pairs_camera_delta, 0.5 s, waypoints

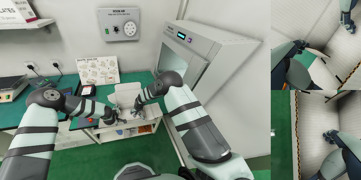R 20 217 727, 35 83 43, -68 -10 73, 81, tips 14 -31 89, 18 111 89, 3 110 91, -11 111 88. L -137 203 704, -1 66 75, 3 75 -66, 81, tips 11 32 88, 19 -110 89, 2 -115 88, -10 -111 88. Base. Camera 1493, 0 -70 -71

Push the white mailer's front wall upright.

R: position x=+3 y=+11 z=+6 rotation rx=-1.1 ry=+0.3 rz=-0.4 thumb thumb_x=-4 thumb_y=+4 thumb_z=+3 index index_x=+0 index_y=+0 index_z=+0 middle middle_x=+0 middle_y=+3 middle_z=+1 ring ring_x=+0 ring_y=+0 ring_z=+0 | L: position x=+4 y=+11 z=+7 rotation rx=+1.1 ry=-0.5 rz=-0.7 thumb thumb_x=+4 thumb_y=+0 thumb_z=+1 index index_x=-2 index_y=+1 index_z=+1 middle middle_x=+4 middle_y=+12 middle_z=+7 ring ring_x=+0 ring_y=+0 ring_z=+0 | base forward=+0 left=+0 turn_left=+0.0
